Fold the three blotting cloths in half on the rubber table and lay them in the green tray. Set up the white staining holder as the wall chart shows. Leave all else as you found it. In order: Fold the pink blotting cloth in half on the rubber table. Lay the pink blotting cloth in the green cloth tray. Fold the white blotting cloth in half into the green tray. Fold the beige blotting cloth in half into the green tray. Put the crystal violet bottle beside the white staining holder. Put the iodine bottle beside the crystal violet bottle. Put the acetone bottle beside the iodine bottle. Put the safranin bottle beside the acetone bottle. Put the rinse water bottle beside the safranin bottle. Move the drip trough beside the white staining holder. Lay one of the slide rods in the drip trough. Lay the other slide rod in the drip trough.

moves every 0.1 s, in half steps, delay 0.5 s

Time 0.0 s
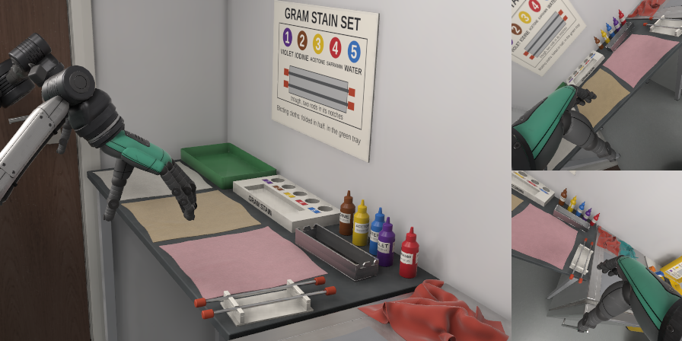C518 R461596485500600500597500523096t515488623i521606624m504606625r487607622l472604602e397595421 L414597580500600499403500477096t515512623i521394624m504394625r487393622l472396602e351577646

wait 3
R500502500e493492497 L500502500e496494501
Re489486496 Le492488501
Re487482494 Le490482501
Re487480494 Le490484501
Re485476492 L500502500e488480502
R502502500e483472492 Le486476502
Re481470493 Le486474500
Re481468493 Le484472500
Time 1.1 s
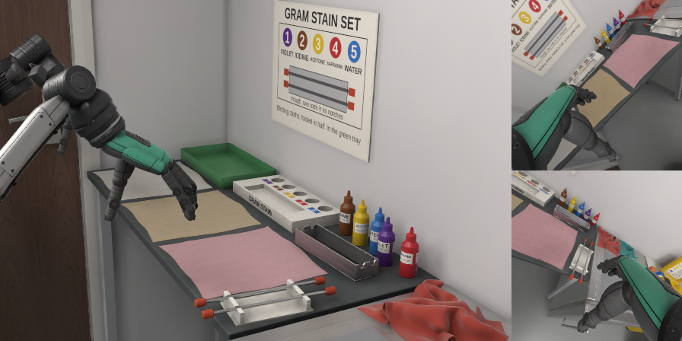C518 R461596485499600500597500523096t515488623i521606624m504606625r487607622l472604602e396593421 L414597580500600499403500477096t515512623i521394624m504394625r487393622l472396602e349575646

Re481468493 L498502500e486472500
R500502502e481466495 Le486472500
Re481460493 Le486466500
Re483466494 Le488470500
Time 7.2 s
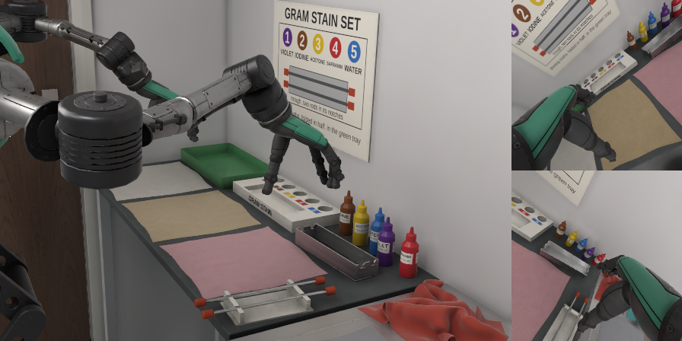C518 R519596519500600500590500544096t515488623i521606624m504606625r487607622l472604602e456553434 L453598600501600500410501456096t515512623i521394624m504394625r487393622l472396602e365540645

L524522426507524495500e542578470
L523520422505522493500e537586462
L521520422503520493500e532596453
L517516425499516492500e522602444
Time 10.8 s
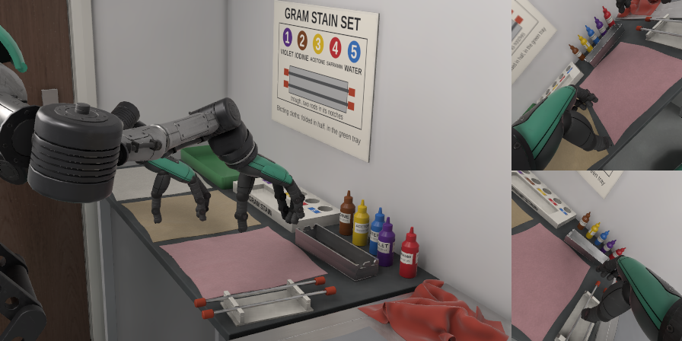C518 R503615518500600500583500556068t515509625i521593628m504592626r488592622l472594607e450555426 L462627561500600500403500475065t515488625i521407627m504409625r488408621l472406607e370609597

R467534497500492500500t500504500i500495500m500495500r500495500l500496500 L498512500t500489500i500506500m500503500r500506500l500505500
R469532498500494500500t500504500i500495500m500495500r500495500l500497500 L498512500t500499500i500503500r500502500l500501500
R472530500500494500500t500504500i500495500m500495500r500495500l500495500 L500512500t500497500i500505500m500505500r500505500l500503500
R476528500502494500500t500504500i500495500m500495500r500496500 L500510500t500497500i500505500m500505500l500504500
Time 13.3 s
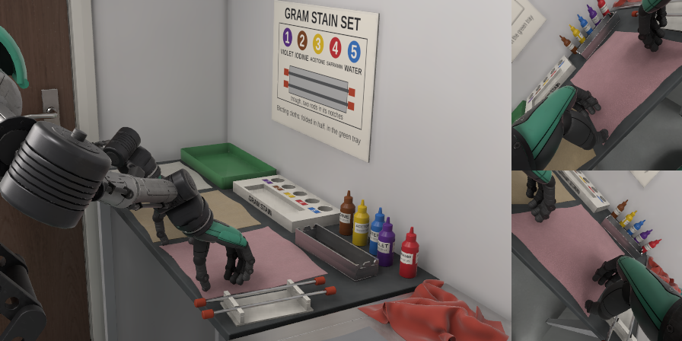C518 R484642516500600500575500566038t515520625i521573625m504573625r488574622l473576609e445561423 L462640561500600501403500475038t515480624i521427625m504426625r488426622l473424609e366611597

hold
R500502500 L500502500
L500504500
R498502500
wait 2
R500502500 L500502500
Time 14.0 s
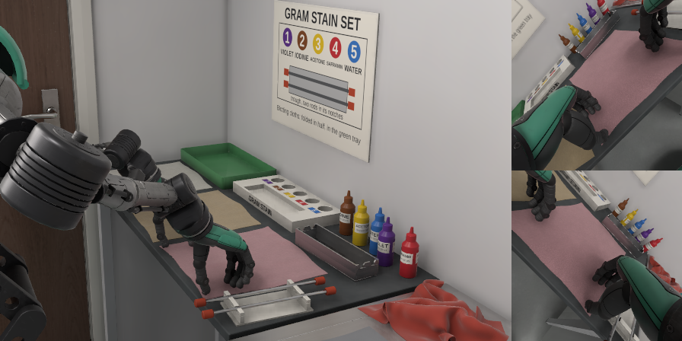C518 R484643516500600500575500566038t515520625i521573625m504573625r488574622l473576609e445561424 L462640561500600500403500475038t515480624i521427625m504426625r488426622l473424609e366611597

hold
L500502500
hold
hold
hold
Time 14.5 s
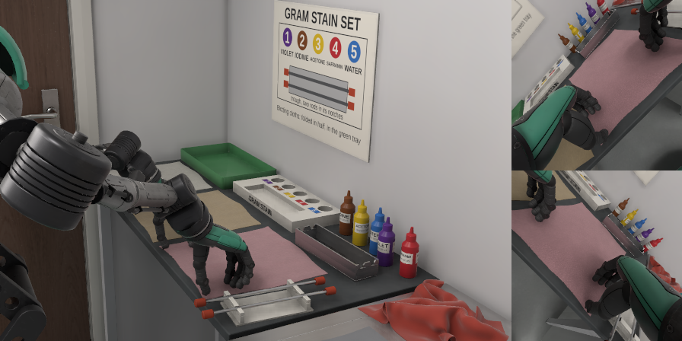C518 R484643516500600500575500566038t515520625i521573625m504573625r488574622l473576609e445561424 L462641561500600500403500475038t515480624i521427625m504426625r488426622l473424609e366611597

R500504500 L500502500
L500504500
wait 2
R500504502t501503500i500499500m500499500r500495500l500495500 L502504502t500497500i500501500m500501500r500505500l500504500
R503504504t501510498i500495499m500498499r500493500l500494500 L504504501t501489498i500505499m500503499r500506500l500505500
R505504503t502519496i500490498m500495499l500495500 L504504501t502478495i500511498m500506499
R505504505t503530491i500486496m500493498l500497500 L504502501t503468489i500517496m500509498r500503500l500503500
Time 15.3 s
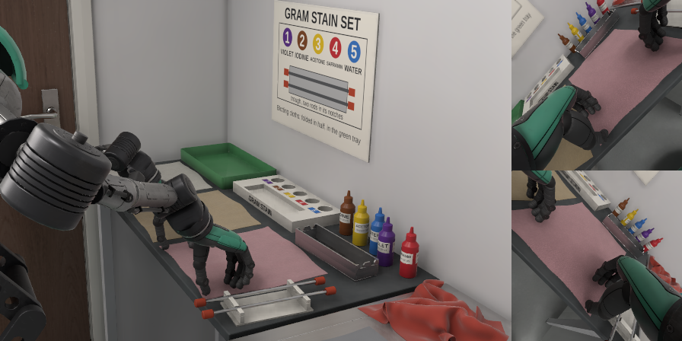C518 R484643516500600500575500566038t515520624i521573625m504573625r488574622l473576609e445561424 L462641561500600500403500475038t515480624i521427625m504426625r488426622l473424609e366611597

R507502505t503531489i500485496m500491498r500498500l500497500 L504502501t502474490i500516496m500509498r500503500l500503500
R505500503t502520492i500488497m500491498r500496500l500496500 L506500501t501488496m500508499r500505500l500505500
R504498501t501510496m500493499r500495500l500495500 L504500501t498521508i500493503m500498502r500502500l500502500
R504498501t501508497m500495500r500495500l500495500 L504498501t498518508r500504500l500504500
R505500503t501508498i499491498m500496500r500495500l500495500 L504500501t499507504i500499501m500498501r500504500l500505500
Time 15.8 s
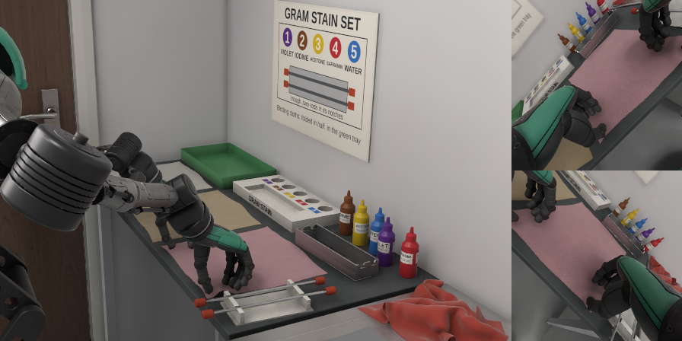C518 R485643516500600500575500566022t516531622i521566624m504570624r488568622l472570609e446562424 L463642561500600501403500475017t517464621i521433624m504431624r488431622l472429609e366611597

R505500505t500507498m500496500r500496500 L506502501t499503502i500500501m500503501r500503500l500503500
Rm500496499r500496500l500497500 L506502501
R505500503t501509497i499489497m501495499r500497500l500497500 L506502501t500497499i500499500m500499500r500502500l500501500
R505500503r500497500 L504502501t501483494i500506498m500502498r500503500l500503500
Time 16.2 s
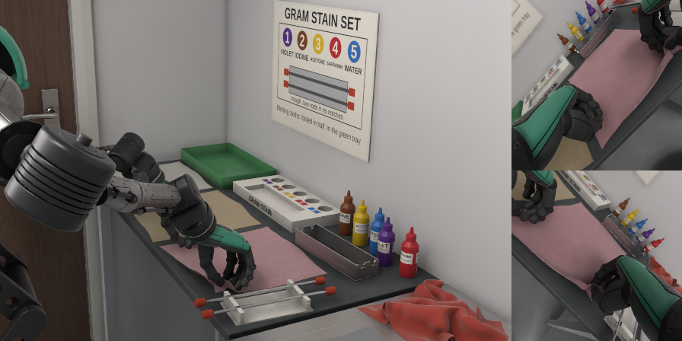C518 R486643517500600500575500566000t517547618i521560623m504562623r488563622l472565609e446562425 L464642562500600500403500475006t516459621i521440623m504438624r488435622l472433610e367611596

R505500503t501513494i500487495m500494498l500498500 L505504503t503472489i499512496m500505498
R505500503t502517492i500484494m500493497r500498500l500498500 L507502503t504471486i499515494m500507497
R505502503t502518491m500493497 L506500501t502484492i500510496m500504498
R505500505t502520490i498483493m501493497 L506500501t500513505i501496502m500497502r500502500l500503500
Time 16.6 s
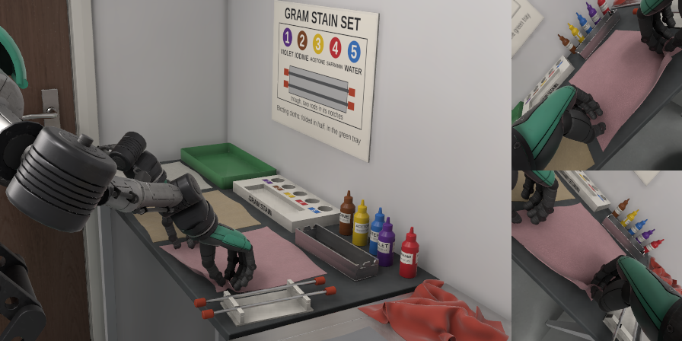C518 R486643518500600500575500566000t517546620i521560624m504560624r488558622l472560609e447563425 L465641562500600500403500475013t515467624i521439625m504439625r488439622l472437610e368610596

Rt502520489i498482493m500492497r500498500l500499500 L506500501t500511506i500499502m500499503r500505500l500506500
Rt502520489l500499500 Lt500508505i500500502l500506500
R502502500t502520489i500480492l500498500 Lt500500502i500501501m500503501r500505500l500506500
Rt502521489m501493497r500499500 Lt500497501i500502501m500504501r500505500l501506500
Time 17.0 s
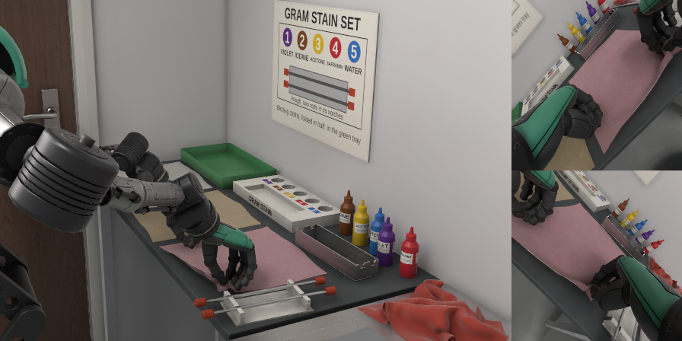C518 R487643519500600500575500566000t517547620i522559625m504558624r488556622l472558609e447563426 L466642562500600500403500475000t515449619i520443623m504443622r488442622l472440610e368610596

Ri499480492 Lt500495500i500503500m500504500r500505500
Rm501493497 Lt500495500i500504501m500505500r500505500
Rr500499500l501499500 Li500505500m500506500
Rt502521489i499479492m500493497 Li500507499m500505500
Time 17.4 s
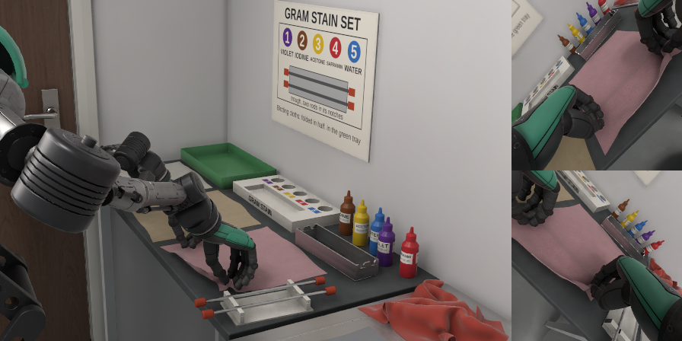C518 R488643519500600500575500566000t517547620i521560625m503556624r488554622l472556609e447563426 L467641562500600500403500475000t515459624i521444625m504443625r488447622l472446610e369610596

Lt500496499m500506500
Lt502482493i499511496m500504497
Rt502522488i498479491m501493497r500499500l500499500 Lt504468486i498517493m501507495
Lt505460480i497522490m501509494
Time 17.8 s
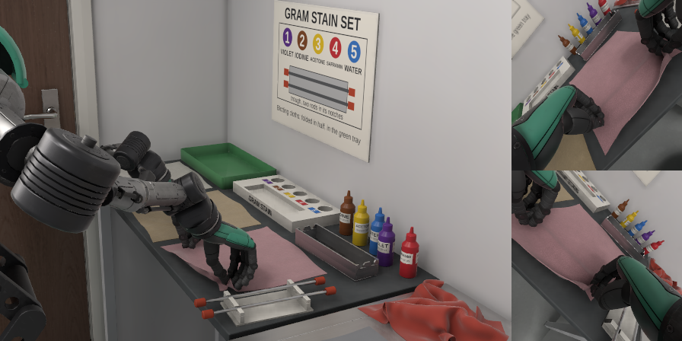C518 R488643519500600500575500566000t517548620i521560625m504555624r488553622l472555609e447563426 L467641562500600500403500475000t515457626i521447626m504448626r488453622l473451610e369610596

hold
Lt507464481
Lt506466481
hold
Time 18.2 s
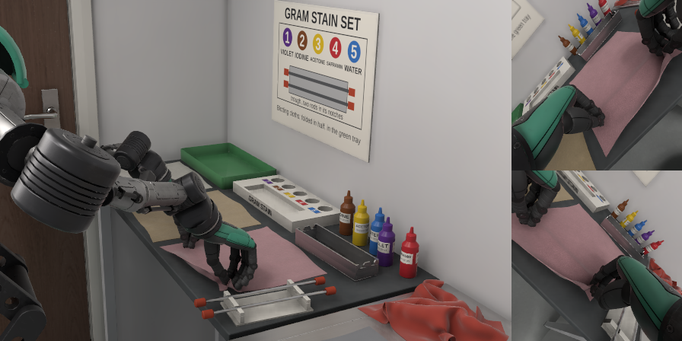C518 R488643519500600500575500566000t518547620i522559626m504555624r488552622l473554609e447563426 L467641562500600501403500475000t514455625i522448626m504451625r488453622l473451610e369610596

hold
L498496498
L498490498t506467482i497521490
L498490498t505477488i498515493m500506496r500497500l499498500
Lt503492497i498508497m500503499l499497500
L498500498t501511501i498496500m500495500r500490501l499493500
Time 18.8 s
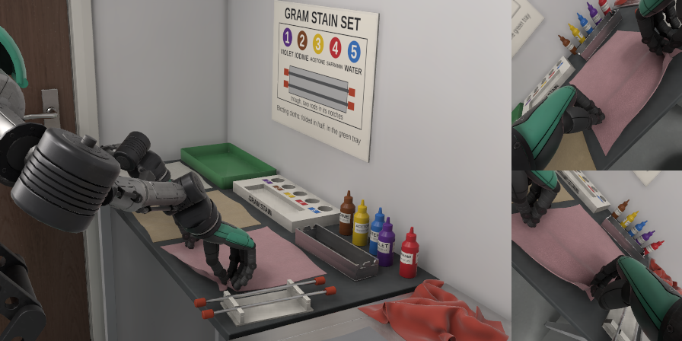C518 R488643519500600501575500566000t517548620i520559626m504554624r488551622l473553609e447563426 L467641562500600500403501475000t513451624i522449626m504450625r488453622l473451610e369610596

Lt500509501i498496501m500499500r500497500l500497500
L498500500t501514501i501493500m500495500r500494500l500494500
L498500500t501511502i500496501m500497501r500499499l501498500
L498500498500500498500t500515502i501491501m499492501r500493500l500493500
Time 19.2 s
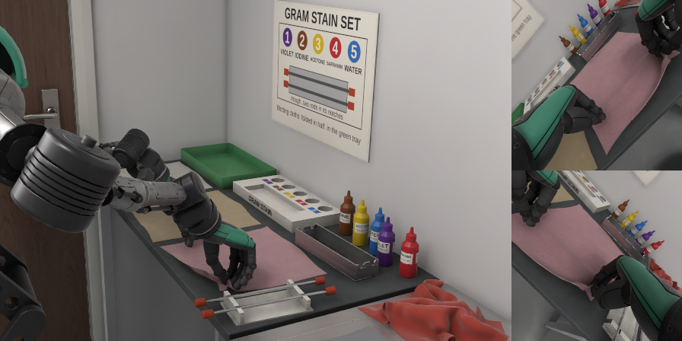C518 R488643519500600501575500566000t517548620i520559626m504554624r488551622l473553609e447563426 L466640562500600500403500475000t514448623i524451625m503449625r488451622l472449610e369610596

L498500498t500505500i499497500m500497500r500497500l500497500
L498500498t500508500i499493500m500493500r500493500l501494500
L498500498t501502500i499498500m501498500r500498500l500498500
L498500498t501506501i500494500m500493500r500493500l500493500
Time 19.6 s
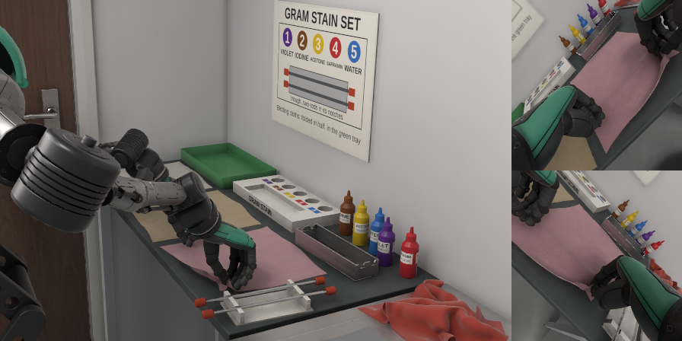C518 R488643519500600501575500566000t517548620i520559626m504554624r488551622l473553609e447563426 L466640562500600500403500475000t514460623i523445626m503445625r488445622l472443610e369610596

L498500498t501502500i499499499m501498499r500497500l500497500
L498500498t501507500i499493499m500493499r500493500l500492500
L498500498t500501500i499499500m500499500r500499500l500498500
L498500498t500506500i500494500m500494500r500494500l500494500
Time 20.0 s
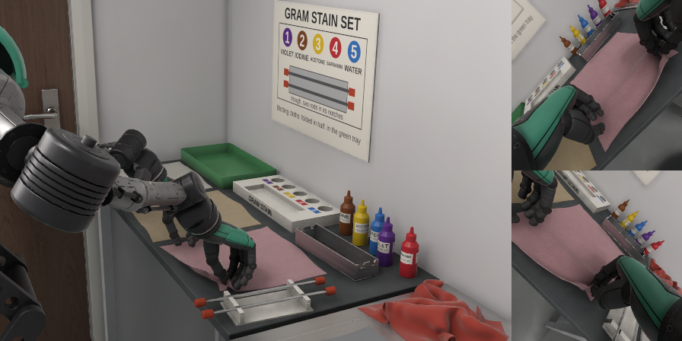C518 R488643519500600501575500566000t517548620i520559626m504554624r488551622l473553609e447563426 L465640562501600500403501475015t514468624i522438626m503438626r488439622l473437610e368610596

L498500498t500503500i500497500m500498500r500497500l500497500
L498500498t500508500i500492500m500492500r500492500l500492499
L498500498500500498500t500508500i500492500m500492500r500492500l500492499
L498504500
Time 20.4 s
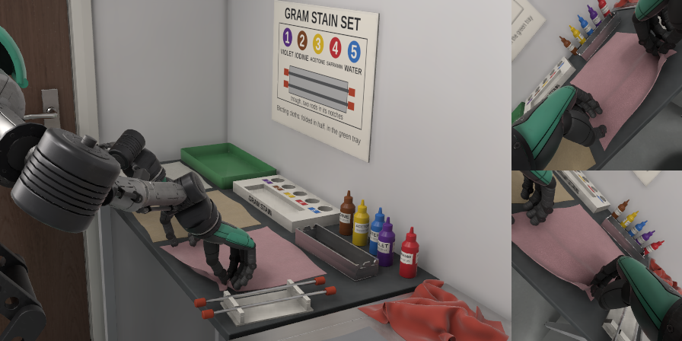C518 R488643519500600501575500566000t517548620i520559626m504554624r488551622l473553609e447563426 L465640561501600500403501475024t515473624i521434625m504433625r488433622l473431610e368610596

L498508500l500497500
L500508502
L502506500
L502504500
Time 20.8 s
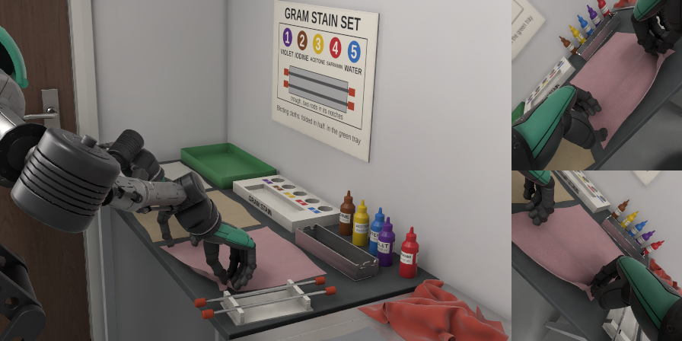C518 R488643519500600501575500566000t517548620i520559626m504554624r488551622l473553609e447563426 L464640561501600500403501475036t515479624i521428626m504427625r488427622l472425609e367611596

L500506500
hold
hold
L502506502t501498500i500501500r500504500l500504500e503496506
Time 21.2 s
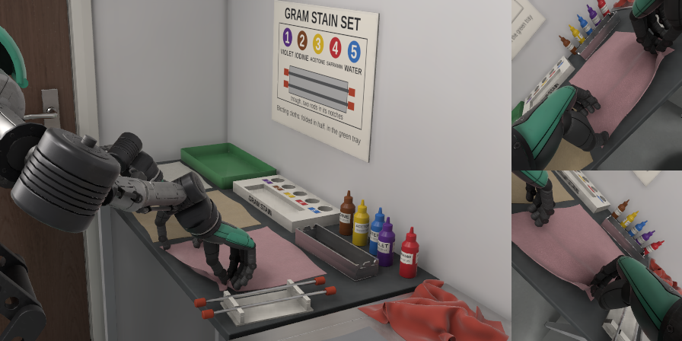C518 R488643519500600501575500566000t517548620i520559626m504554624r488551622l473553609e447563426 L464641561502600500403502475046t515483624i521423625m504423625r488422622l472420609e366611596

L504506501t501491499i500505499m500502500r500506500l500506500
Lt502481497i500510498m500505499
L504504501t503469492i500514497m500507498
R502502500 L507504503t504465489i500515497m500509498r500502500l500502500
Li500512498m500509499r500505500l500505500
L502500502t501492498m500508499r500507500l500507500
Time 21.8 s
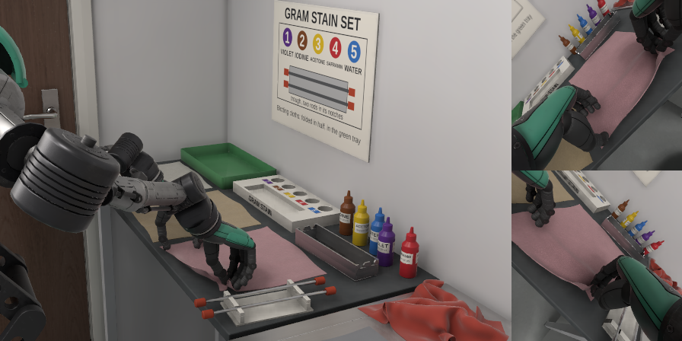C518 R488643519500600501575500566000t517548620i520560626m504554624r488551622l473553609e447563426 L464641561502600500403502475045t514484624i521425625m504423625r488425622l472424609e367610597

L502500502t500500502m500505500r500507500l500507500
L504502501t499504504i499505499r500506500l500506500
Lt499508505i499502500m500501501r500505500l500505500
L502502500t499509504i500500501m500500501r500504500l500504500
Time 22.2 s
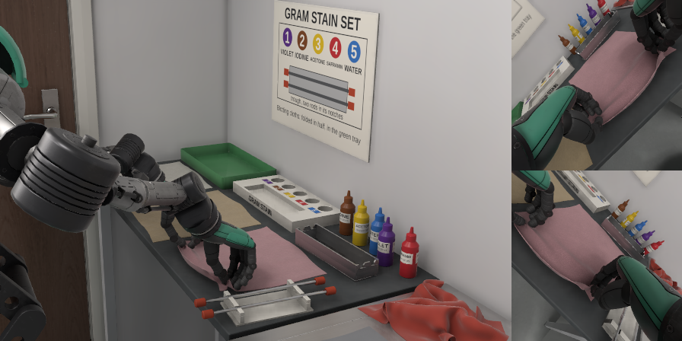C518 R488643519500600501575500566000t517548620i520559626m504554624r488551622l473553609e447563426 L465642561502600500403502475000t518451615i521439623m504433623r488430622l472428609e367610597

Lt499509504i500498501m500500501r500503500l500503500
Lt499508503i500498501r500502500
Lt499506502i500497501m500499501
Lr500501500l500501500
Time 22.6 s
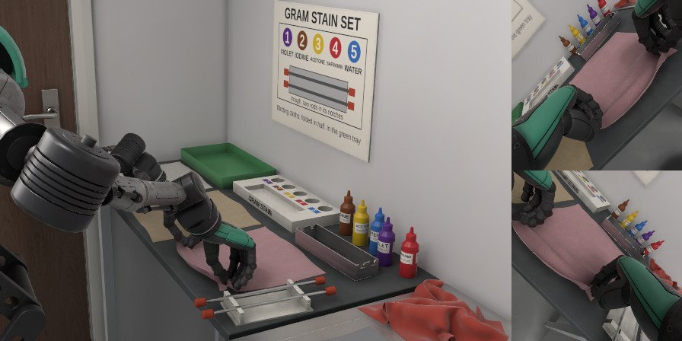C518 R488643519500600500575500566000t517548620i520560626m504554624r488551622l473553609e447563426 L465642561502600500403502476000t517453619i520443623m504438623r488438622l472436609e367610597

Lt500505502
Lt500506502i500497501r500498500l500498500
Li500496501m500498501
Lt500500501i500500501m500500501r500501500l501500500
Lt500495499i500503500m500501500r500502500
Lt500494498i500504499m500502499l500502500
